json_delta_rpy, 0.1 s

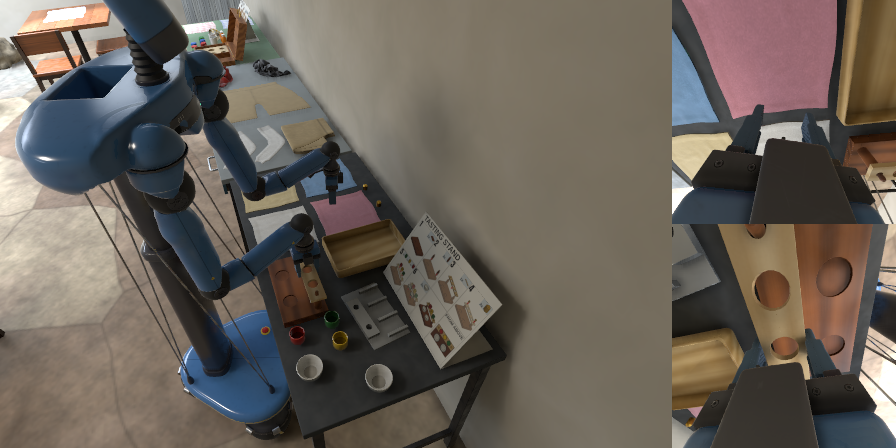R 353 -20 914, 1 0 -100, -95 -31 0, 55. L 445 346 954, 0 0 -100, 0 -100 0, 56. Base. Camera 481 -965 2015, -1 73 -68, 100 -1 -3

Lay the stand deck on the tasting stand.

{"right": {"grip": 0.85}}
